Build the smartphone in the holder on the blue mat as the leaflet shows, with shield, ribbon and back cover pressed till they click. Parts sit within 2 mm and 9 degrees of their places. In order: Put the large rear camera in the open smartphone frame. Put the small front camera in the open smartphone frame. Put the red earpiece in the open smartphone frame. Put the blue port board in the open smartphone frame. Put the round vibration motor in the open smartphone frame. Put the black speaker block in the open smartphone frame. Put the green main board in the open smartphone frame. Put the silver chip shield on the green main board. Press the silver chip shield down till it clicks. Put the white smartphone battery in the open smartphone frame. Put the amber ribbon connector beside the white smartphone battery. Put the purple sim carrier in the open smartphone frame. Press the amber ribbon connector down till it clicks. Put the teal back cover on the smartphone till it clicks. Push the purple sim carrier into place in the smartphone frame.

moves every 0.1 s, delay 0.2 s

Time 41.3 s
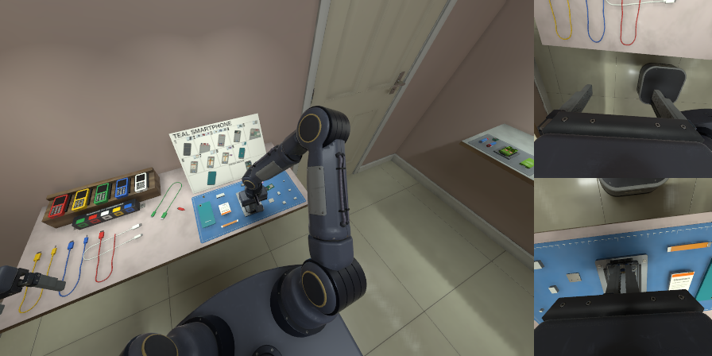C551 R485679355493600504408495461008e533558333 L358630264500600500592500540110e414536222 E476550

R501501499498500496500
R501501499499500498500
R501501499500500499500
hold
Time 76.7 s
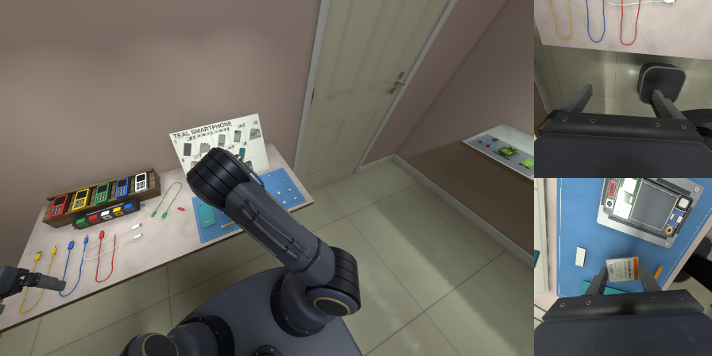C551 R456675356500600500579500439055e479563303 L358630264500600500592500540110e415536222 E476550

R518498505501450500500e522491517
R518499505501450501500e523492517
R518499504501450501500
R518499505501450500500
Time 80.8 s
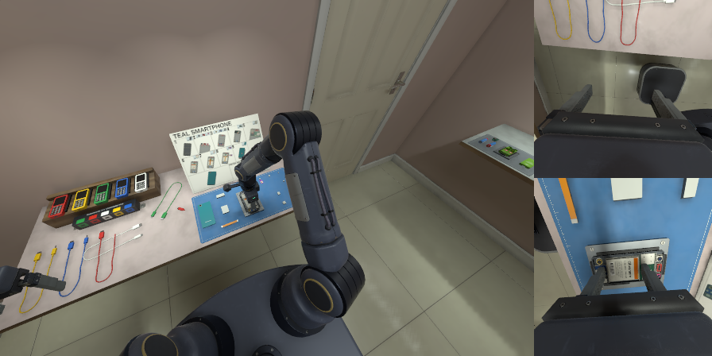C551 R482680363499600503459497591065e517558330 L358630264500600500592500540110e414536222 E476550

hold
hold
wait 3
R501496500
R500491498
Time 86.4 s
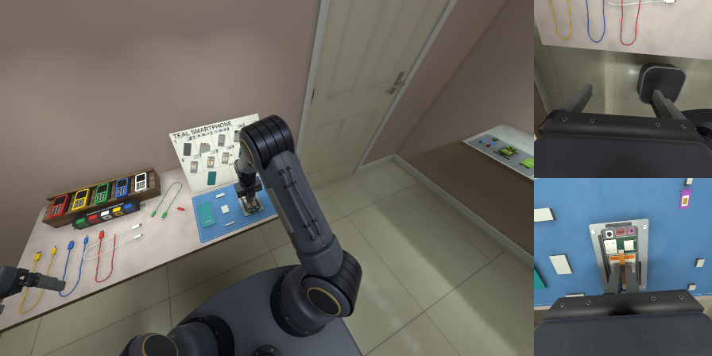C551 R481678364500600499591500541008e501557321 L358630264500600500592500540110e414536222 E476550

R501501499
R501503499
R501503499
hold
R501500500
R501501499
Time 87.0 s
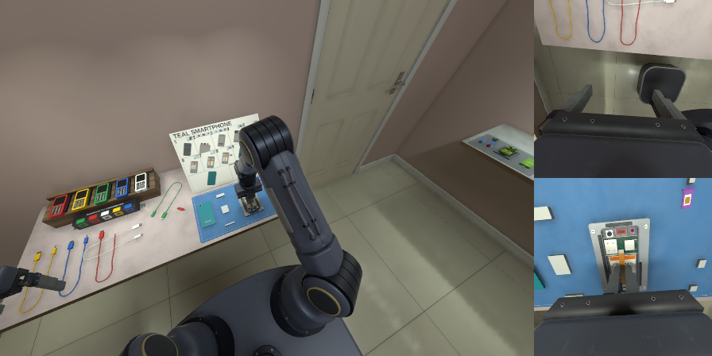C551 R481679364500600499591500541008e501558321 L358630264500600500592500540110e414536222 E476550

hold
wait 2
R501500500500500500505
hold
hold
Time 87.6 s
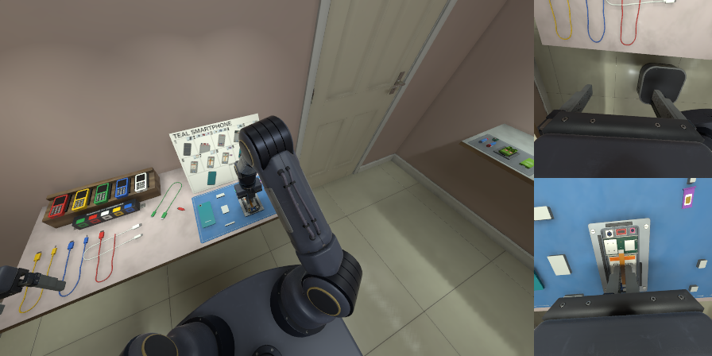C551 R481679364500600500591500541008e501558321 L358630264500600500592500540110e414536222 E476550

hold
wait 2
R501497499
R500495500500496500530
R499494502500478500500
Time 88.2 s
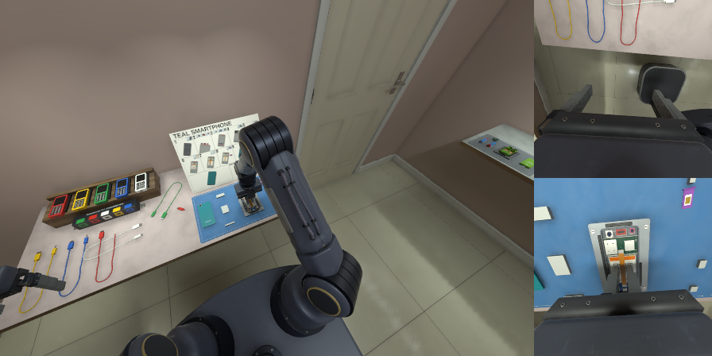C551 R481679364500600500591500541013e501558321 L358630264500600500592500540110e414536222 E476550

R499496504499459500500
R498498505499447500500
R498499505499445500500
R497499506499444501500
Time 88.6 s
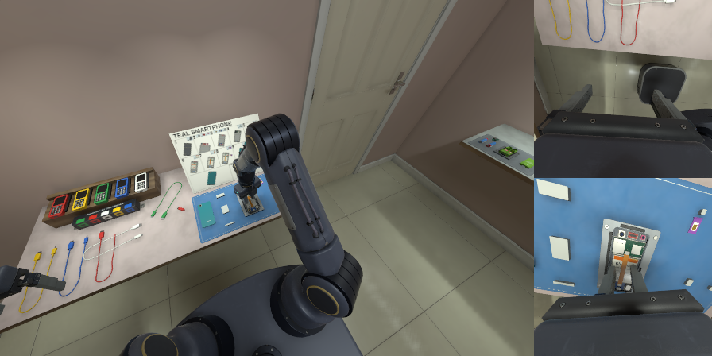C551 R481678365501600499570500572033e504557323 L358630264500600500592500540110e414536222 E476550

R497500506499445501500
R497501506499445501500
R498502504499449501500
R499502502499468501500
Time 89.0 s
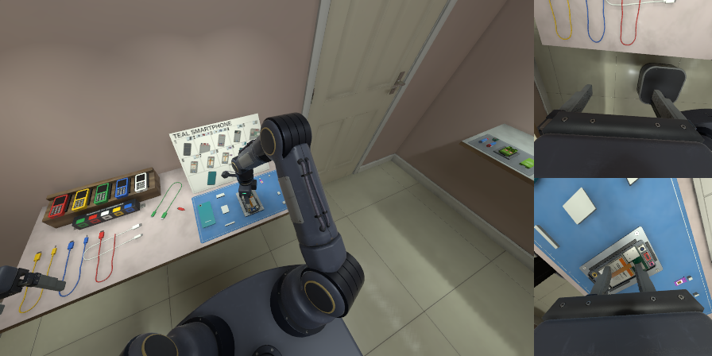C551 R479678367501600498497502600043e511559329 L358630264500600500592500540110e414536222 E476550

R500502500500487501500
R500503500
R501505500
R501507500
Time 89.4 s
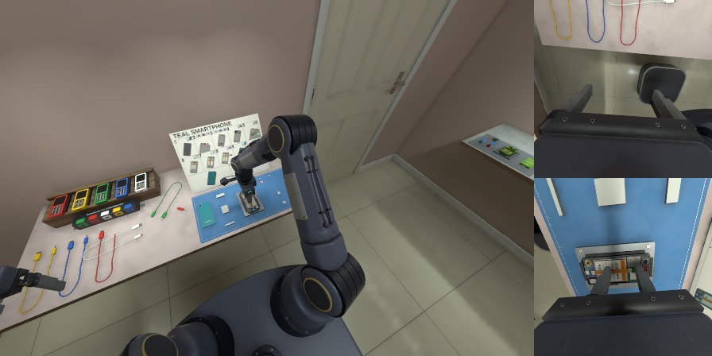C551 R478679368501600498459502591043e516562333 L358630263500600500592500540110e414536222 E476550

R501510499
R501513499499501499500
R502517499e491510504
R502518499
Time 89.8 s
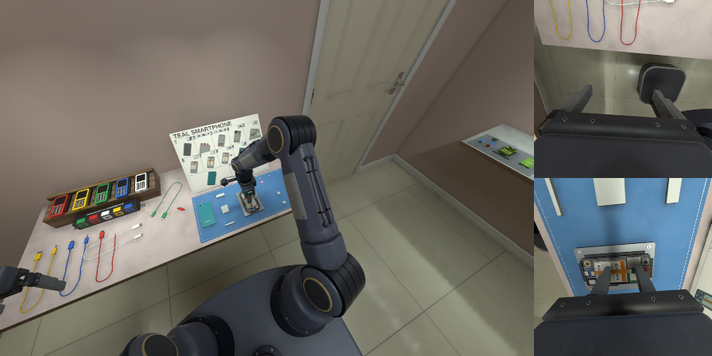C551 R478679369500600498459502591043e515563334 L358630264500600500592500540110e414536223 E476550

R502519499498500499500
hold
hold
hold
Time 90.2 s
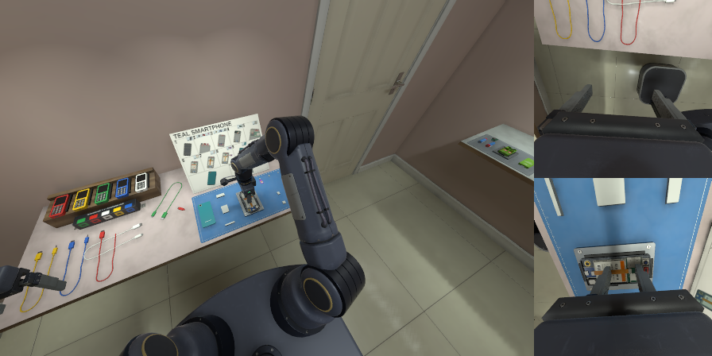C550 R478679370501600497459503591043e514563334 L358630264500600500592500540110e414536223 E476550

R502520499500501500500
R502520500
R502521500
R502522500498501499500
hold
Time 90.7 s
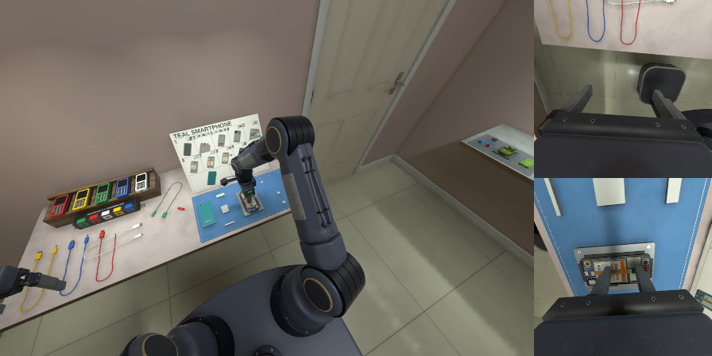C550 R478679370501600498459502591042e514563334 L358630264500600500592500540110e414536223 E476550

hold
hold
hold
R503507499
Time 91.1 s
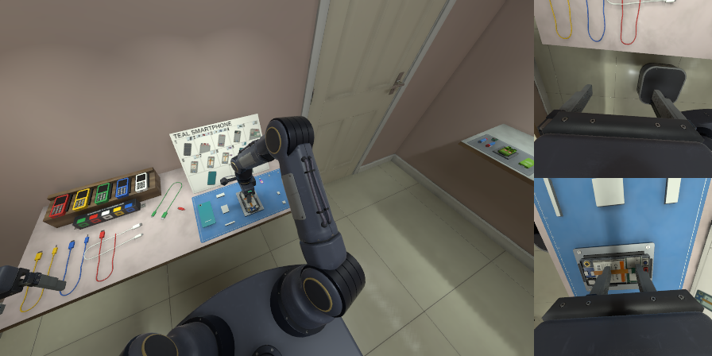C550 R478680370501600497459503591043e514564335 L358630264500600500592500540110e414536223 E476550

R503493500499497499500
R507488509499482499500
R510486519500466501480
R515491527500456501500
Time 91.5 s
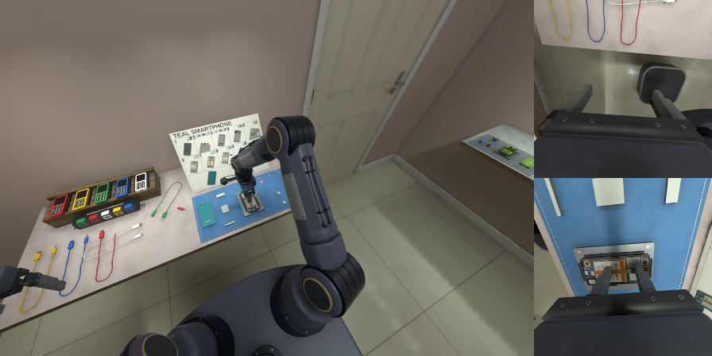C551 R478679369502600496458504591043e515563333 L358630264500600500592500540110e414536222 E476550

R516495531500453501500
R516499533500451501500
R516501534500450502500
R516503534501450502500
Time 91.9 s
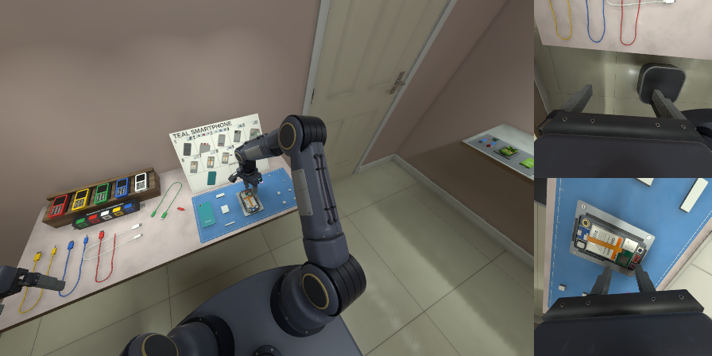C551 R483675379503600497416504554043e523566338 L358629264500600500592500540110e414536222 E476550

R515505533501451502500
R513509530501455502500
R512511525501462502500
R507508514501477501500
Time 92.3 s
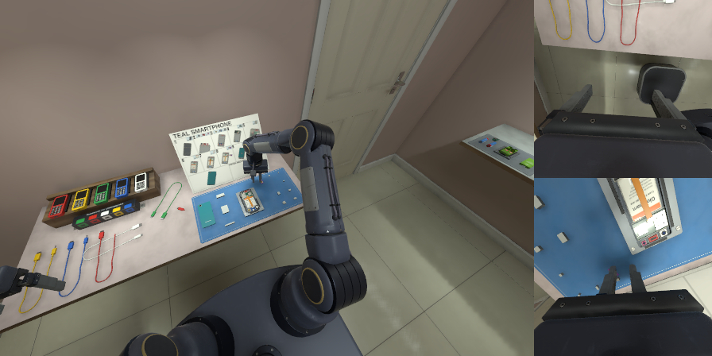C551 R489676393502600499401501486023e532575344 L358629263500600500592500540110e414536222 E476550

R503503505
hold
R501500499500500500500
hold
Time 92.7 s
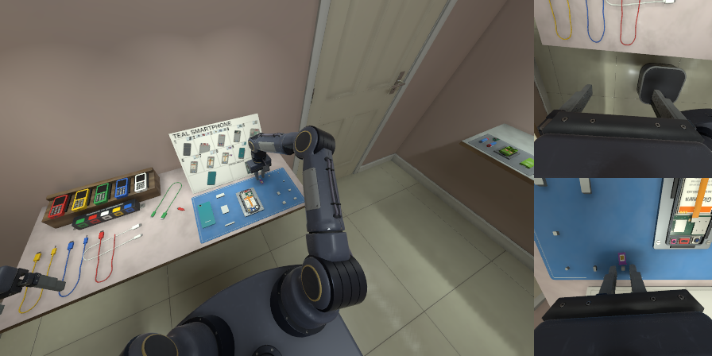C551 R492679400500600500412500452023e535581347 L358629263500600500592500540110e414535221 E476550

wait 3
R500499499
hold
hold
R500500499
hold
hold
R501505499
R502510498
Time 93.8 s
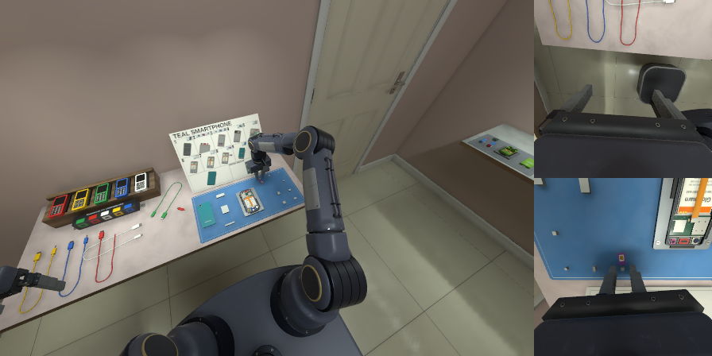C551 R492679400500600500412500452023e535581347 L358630263500600500592500540110e414536222 E476550

R502510499
R501506499
hold
hold
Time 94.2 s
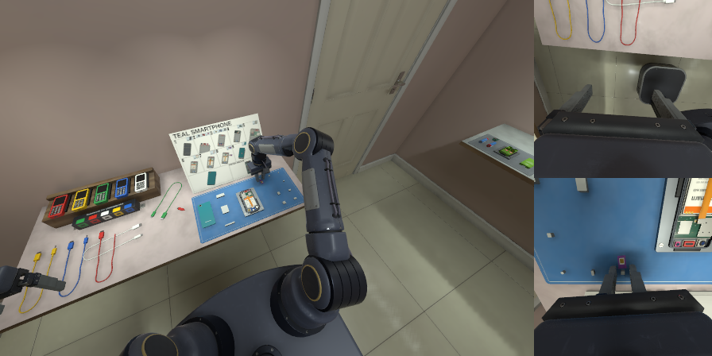C551 R492683400500600500412500452023e535583348 L358630263500600500592500540110e414536222 E476550

R501500499500500501489
hold
R501500499500500500500
hold
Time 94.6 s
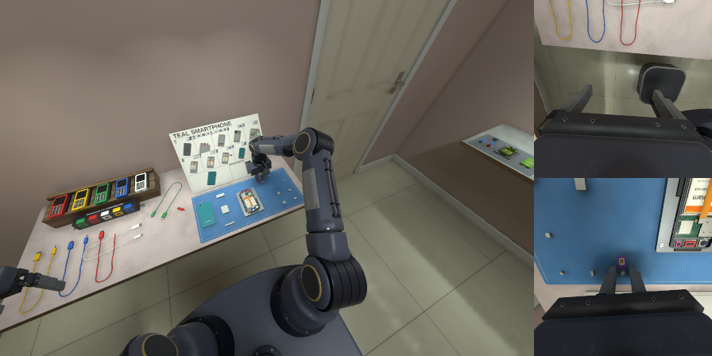C551 R492683400499600500412500452023e535583348 L358630263500600500592500540110e414536222 E476550

hold
hold
R500500500500500500494
hold
hold
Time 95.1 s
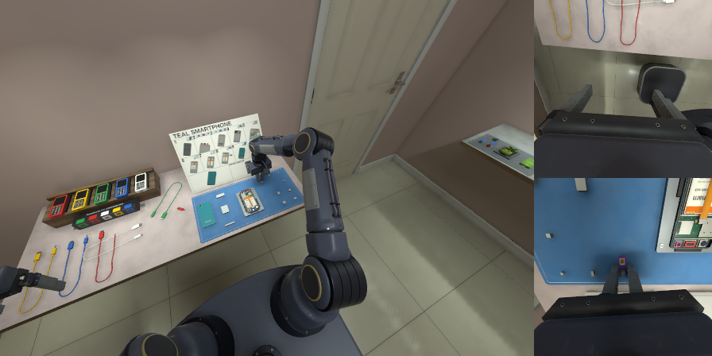C551 R493683400500600500412500452016e535583348 L358630263500600500592500540110e414536222 E476550

hold
R501495499
R501489498500503500500
R500484492500519501500
R499485484499537501500
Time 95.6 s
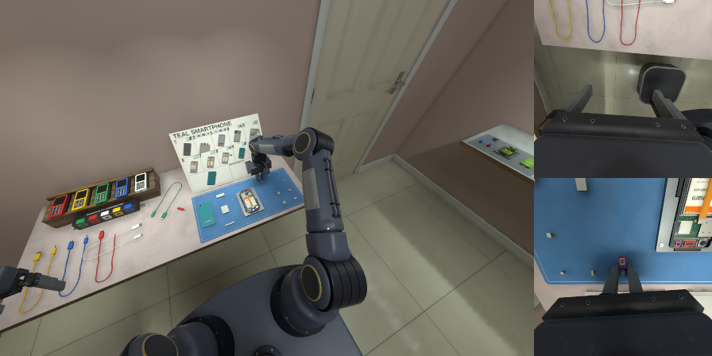C551 R493682400500600500412500452016e535583348 L358630263500600500592500540110e414536222 E476550

R498489477499548501500e492475487
R498494474498551501500
R498499473498553500500
R499503474498553500500
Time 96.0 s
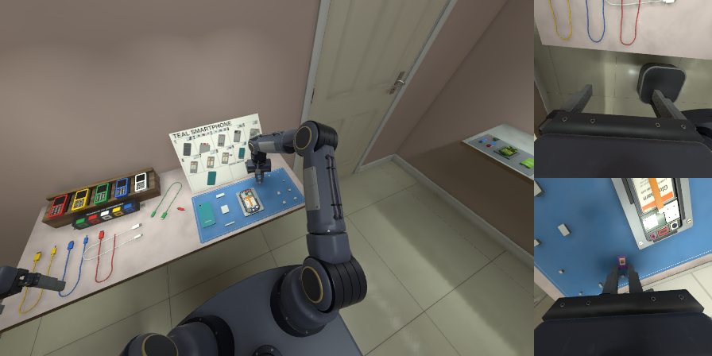C551 R492677393498600499400498503016e534575344 L358629263500600500592500540110e414535222 E476550

R499507475498551500500
R499509479498545501500
R500508486498528500500
R500503495499510500500
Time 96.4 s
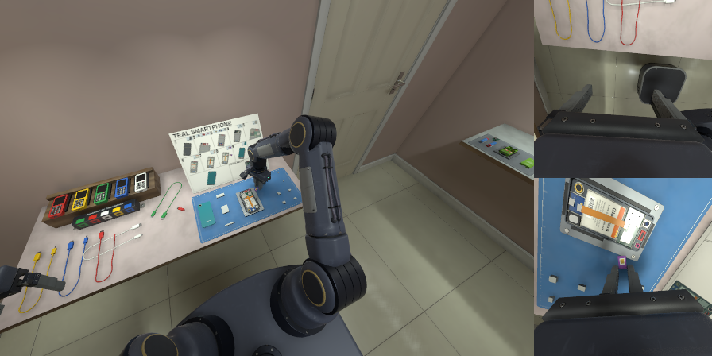C551 R491678383497600498428499569016e529567340 L358629263500600500592500540110e414536222 E476550

hold
hold
hold
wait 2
R500500498
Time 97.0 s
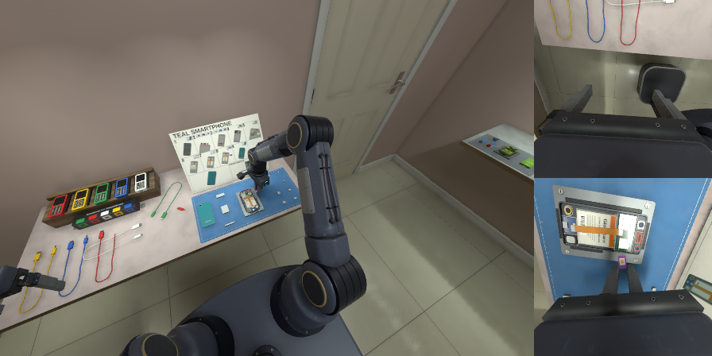C551 R490680381496600498440500580016e527566339 L358629263500600500592500540110e414536222 E476550

R498501498
R498500498
R498499498
hold
R500498499
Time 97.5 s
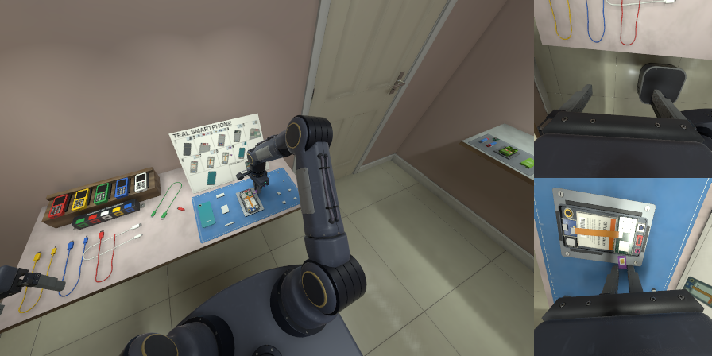C551 R490680380496600498440500580016e527566339 L358629263500600500592500540110e414536222 E476550

R500498501
R500499502500501500500
R500500501
R500499499500503500500
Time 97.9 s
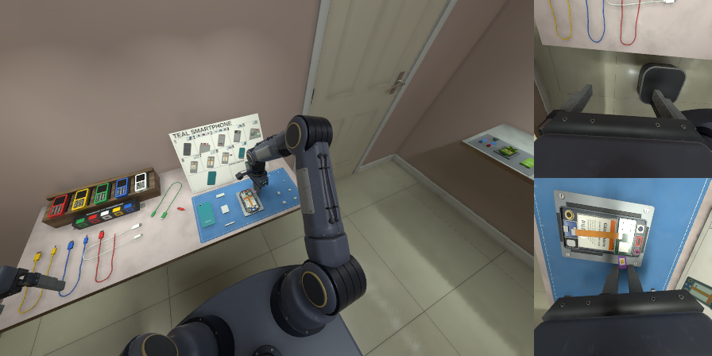C551 R489680381496600498440500580016e527566339 L358629263500600500592500540110e414536222 E476550

R500499498501505500500
R500499497501508500500
R499500496500509500500
R498500496500509500500
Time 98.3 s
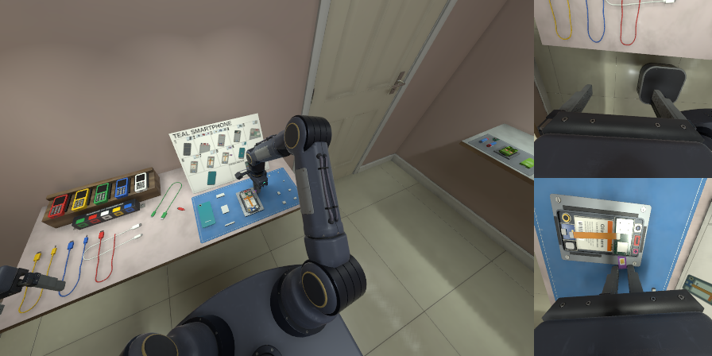C551 R489680380496600498444499583016e526566338 L358629263500600500592500540110e414536222 E476550

R499500497
hold
hold
R501500499500501500500
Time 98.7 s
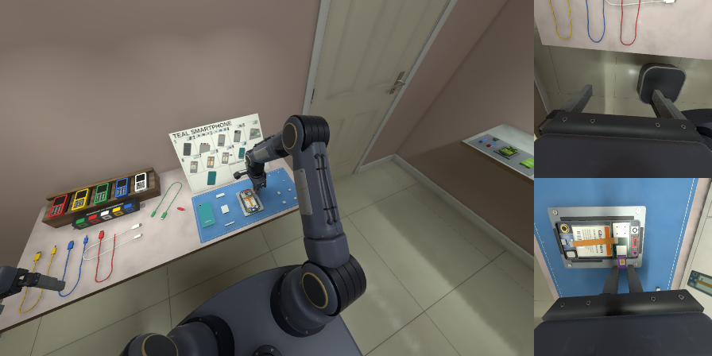C551 R488680379496600499453499588016e525565337 L358629263500600500592500540110e414536222 E476550

R500500498500502499500
R498500496500504499500
R496500495500504499500
R497500496500503500500
R499500498
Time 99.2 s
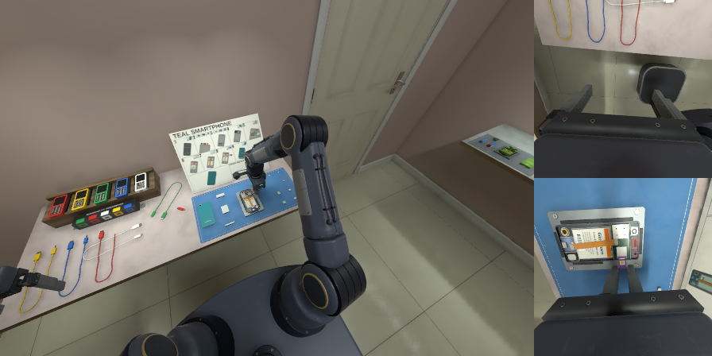C551 R488680379497600499456500590016e523565337 L358629264500600500592500540110e414536222 E476550

hold
hold
R501500499500500500510
R501500499500500500505
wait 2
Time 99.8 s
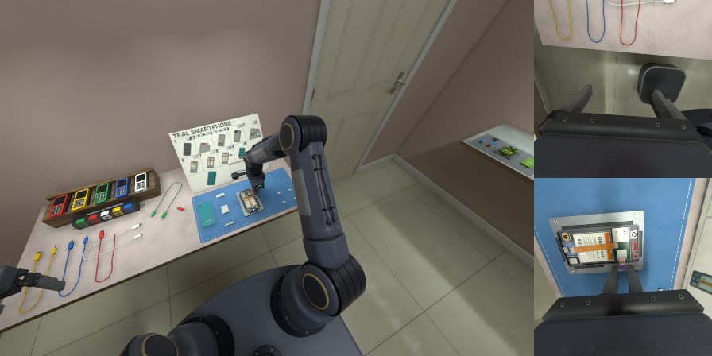C551 R487680378497600499458500591016e523565337 L358629264500600500592500540110e414536222 E476550

R503499501501501499500
R507499503501502498500
R509498500501502498500
R508499494
